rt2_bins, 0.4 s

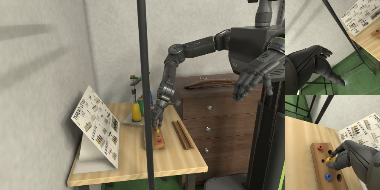R 551 -10 71, 0 0 -100, 80 60 0, 6, tips 13 26 105, 13 51 106, 5 37 57, -8 34 52, -18 33 46. L 370 423 397, 0 0 -100, -100 0 0, 81, tips 13 10 103, 18 -89 104, 3 -89 105, -11 -90 102, -24 -88 86. Base. Camera 725 894 605, -11 -93 -35, -99 14 -6

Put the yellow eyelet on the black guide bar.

0 138 88 180 128 128 128 255 128 128 128 128 128 128 128 128 128 128 128 126 128 128 128 128 128 128 128 128 128 0 128 128 128 128 128 128 128 128 128 128 128 128 128 128 128 128 128 128
